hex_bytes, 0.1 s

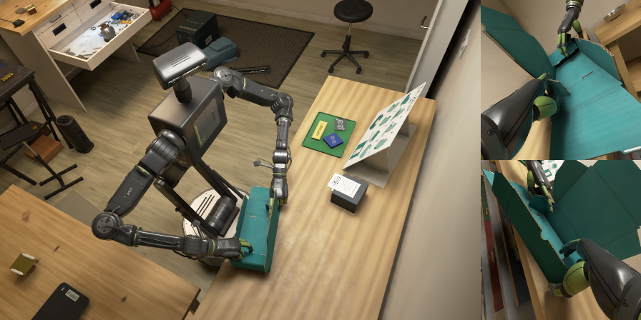R -143 1243 490, 24 97 -6, 94 -22 26, 72, tips 17 9 125, 23 96 125, 6 96 126, -10 39 66, -22 39 60. L 13 1280 705, -7 93 -37, 12 37 92, 0, tips 22 -86 80, 25 -141 99, 6 -40 64, -10 -38 58, -22 -38 54. Base. Camera 2138, -8 79 60, 99 11 0

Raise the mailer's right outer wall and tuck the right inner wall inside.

80D8147FC79F81C7FA41E800800800800800800800800800800800800800800800800800800800800800FFF800800800800800800800800800800800800800800800800800800
